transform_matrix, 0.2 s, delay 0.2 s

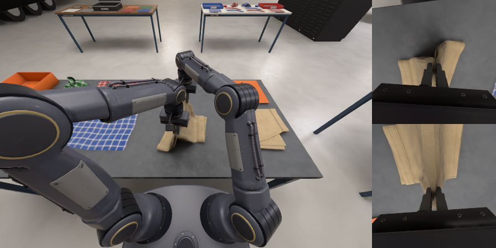R 589 2 982, 0 0 -100, 19 98 0, 8. L 375 45 984, 0 0 -100, 19 98 0, 7. Base. Head 0 52. Camera 49 0 1459, 61 0 -79, 0 -100 0
right matrix: -0.982 0.189 -0.003 0.589 0.189 0.982 -0.001 0.002 0.003 -0.001 -1.000 0.982; gripper: 0.008
left matrix: -0.982 0.188 -0.004 0.375 0.188 0.982 0.000 0.045 0.004 -0.001 -1.000 0.984; gripper: 0.007
base: 0.000 0.000 0.000
head: 0.000 0.909

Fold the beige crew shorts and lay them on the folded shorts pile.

right matrix: -0.926 0.378 -0.002 0.570 0.378 0.926 0.001 -0.016 0.003 0.000 -1.000 1.029; gripper: 0.004
left matrix: -0.926 0.377 -0.004 0.367 0.377 0.926 -0.003 0.067 0.003 -0.004 -1.000 1.030; gripper: 0.004
